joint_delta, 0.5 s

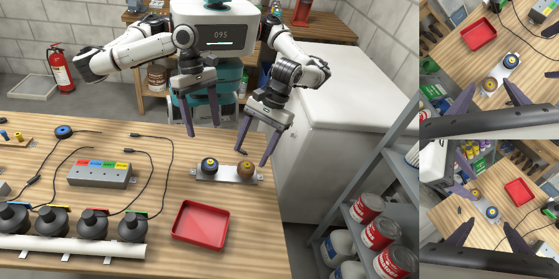R joints 85 41 -63 116 -102 97 46, 479 -126 156, 36 16 -92, 41 -91 0, 85. L joints 78 14 -61 78 -109 92 2, 568 0 106, 20 -28 -94, -82 -57 0, 81. Torso joints 327. Base. Camera 1045 -279 647, -70 22 -68, 23 97 7

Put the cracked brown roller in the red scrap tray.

L474505486506484473498455 B500500500
